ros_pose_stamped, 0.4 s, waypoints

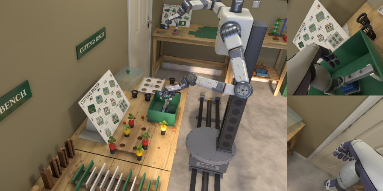R 500 -300 1186, 0 0 -100, 100 0 0, 65, tips 14 7 125, 21 87 125, 4 87 125, -12 88 122, -27 88 109. L 406 364 902, 26 26 -93, -94 -14 -30, 29, tips 13 -26 124, 24 -70 125, 6 -69 125, -10 -40 62, -21 -39 56. Base. Camera 231 1672 1771, 21 -81 -54, -97 -26 2
right_pose: {position: {x: 0.4995, y: -0.3000, z: 1.1859}, orientation: {x: 0.707, y: 0.707, z: 0.000, w: 0.000}}
right_gripper: {position: 0.0651}
right_thumb: {thumb_x: 0.0145, thumb_y: 0.0070, thumb_z: 0.1248}
right_index: {index_x: 0.0210, index_y: 0.0869, index_z: 0.1252}
right_middle: {middle_x: 0.0041, middle_y: 0.0874, middle_z: 0.1254}
right_ring: {ring_x: -0.0124, ring_y: 0.0879, ring_z: 0.1217}
right_little: {little_x: -0.0273, little_y: 0.0883, little_z: 0.1095}
left_pose: {position: {x: 0.4062, y: 0.3643, z: 0.9015}, orientation: {x: -0.755, y: 0.628, z: -0.019, w: 0.186}}
left_gripper: {position: 0.0291}
left_thumb: {thumb_x: 0.0133, thumb_y: -0.0256, thumb_z: 0.1239}
left_index: {index_x: 0.0239, index_y: -0.0699, index_z: 0.1253}
left_middle: {middle_x: 0.0061, middle_y: -0.0694, middle_z: 0.1255}
left_ring: {ring_x: -0.0098, ring_y: -0.0404, ring_z: 0.0615}
left_little: {little_x: -0.0212, little_y: -0.0389, little_z: 0.0556}
base: {forward: 0.0000, left: 0.0000, turn_left: 0.000}

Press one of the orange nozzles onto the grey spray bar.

right_pose: {position: {x: 0.5001, y: -0.3001, z: 1.1862}, orientation: {x: 0.707, y: 0.707, z: 0.000, w: 0.000}}
right_gripper: {position: 0.0648}
right_thumb: {thumb_x: 0.0152, thumb_y: 0.0058, thumb_z: 0.1244}
right_middle: {middle_x: 0.0040, middle_y: 0.0875, middle_z: 0.1254}
right_ring: {ring_x: -0.0125, ring_y: 0.0877, ring_z: 0.1217}
right_little: {little_x: -0.0277, little_y: 0.0900, little_z: 0.1094}
left_pose: {position: {x: 0.4207, y: 0.4051, z: 0.9302}, orientation: {x: -0.723, y: 0.689, z: -0.006, w: 0.052}}
left_gripper: {position: 0.0297}
left_thumb: {thumb_x: 0.0147, thumb_y: -0.0244, thumb_z: 0.1244}
left_index: {index_x: 0.0239, index_y: -0.0697, index_z: 0.1252}
left_middle: {middle_x: 0.0061, middle_y: -0.0693, middle_z: 0.1255}
left_ring: {ring_x: -0.0098, ring_y: -0.0402, ring_z: 0.0646}
left_little: {little_x: -0.0212, little_y: -0.0389, little_z: 0.0576}
